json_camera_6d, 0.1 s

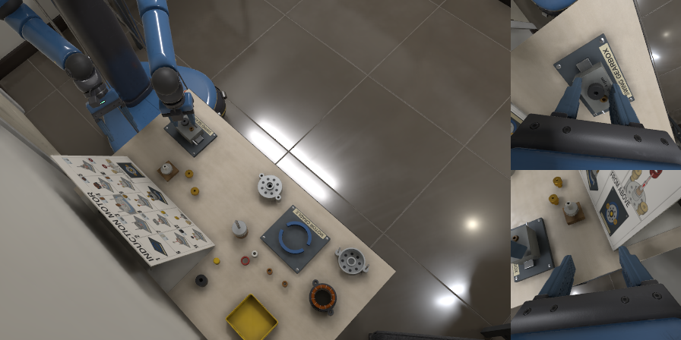R -411 -123 1444, 43 79 45, -83 53 -14, 70. L -224 -157 1472, 9 38 92, 99 -11 -5, 44. Base. Camera 2146, -9 -37 -92
{"right": {"position": [-0.411, -0.123, 1.444], "rotation": [0.348, 0.314, -0.883, -0.834, 0.534, -0.138], "gripper": 0.070}, "left": {"position": [-0.224, -0.157, 1.472], "rotation": [-0.084, -0.920, 0.382, 0.993, -0.110, -0.048], "gripper": 0.044}, "base": [0.000, 0.000, 0.000]}

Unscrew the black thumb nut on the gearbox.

{"right": {"position": [-0.410, -0.123, 1.444], "rotation": [0.348, 0.314, -0.883, -0.834, 0.534, -0.138], "gripper": 0.070}, "left": {"position": [-0.223, -0.155, 1.472], "rotation": [-0.084, -0.920, 0.382, 0.993, -0.110, -0.048], "gripper": 0.004}, "base": [0.000, 0.000, 0.000]}
